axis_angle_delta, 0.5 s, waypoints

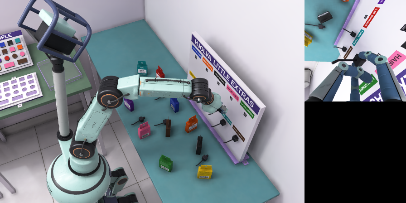R 573 -191 1163, 53 5 -85, 85 5 53, 29, tips 0 28 102, 18 8 147, -18 9 147. Base. Camera -35 -839 2231, 26 59 -76, 91 -42 -2

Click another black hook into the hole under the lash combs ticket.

position: 4.5 -7.6 0.6; rotation: -0.23 -0.08 -0.97 2.9; gripper: 1.5; thumb: 0.0 0.0 -0.1; index: -1.3 -0.3 -0.5; middle: 1.4 -0.2 -0.5
base: 0.0 0.0 0.0
